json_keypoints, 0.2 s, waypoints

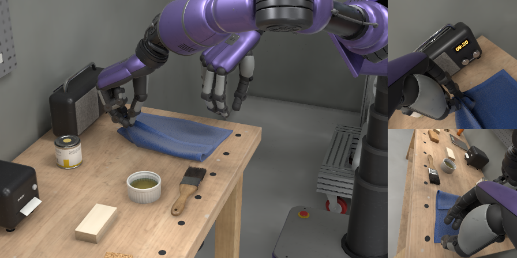R 465 379 95, 0 0 -100, 52 85 0, 29, tips 26 54 218, 42 110 219, 11 110 220, -17 71 115, -38 68 104. L 740 525 72, -1 0 -100, -100 0 1, 0, tips 26 -73 217, 42 -95 221, 8 -78 214, -18 -75 98, -39 -73 89. Camera -31 2022 940, 31 -82 -48, -94 -35 0
{"right": {"points": [464.8, 379.0, 214.6, 452.0, 358.4, 94.5, 477.8, 400.4, 94.6], "thumb": [26.1, 54.0, 217.6], "index": [41.6, 109.5, 219.4], "middle": [10.7, 109.5, 219.6], "ring": [-17.3, 70.6, 115.4], "little": [-37.7, 68.5, 103.9]}, "left": {"points": [740.4, 525.7, 192.1, 729.6, 525.3, 72.2, 749.6, 525.3, 72.1], "thumb": [26.4, -73.0, 216.8], "index": [42.4, -95.5, 220.8], "middle": [7.7, -78.4, 213.9], "ring": [-17.7, -75.3, 98.2], "little": [-38.6, -73.0, 88.7]}}

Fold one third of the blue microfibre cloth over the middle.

{"right": {"points": [464.4, 378.9, 215.3, 451.8, 357.7, 95.3, 477.5, 399.5, 95.2], "thumb": [26.2, 54.2, 217.8], "index": [41.6, 109.7, 219.5], "middle": [10.7, 109.7, 219.7], "little": [-37.3, 68.5, 104.1]}, "left": {"points": [745.9, 537.9, 207.1, 735.2, 538.0, 87.2, 755.7, 538.2, 87.1], "thumb": [31.5, -115.7, 196.9], "index": [36.2, -69.9, 210.4], "middle": [8.9, -69.2, 208.1], "ring": [-18.1, -75.1, 98.3], "little": [-37.3, -72.2, 89.2]}}
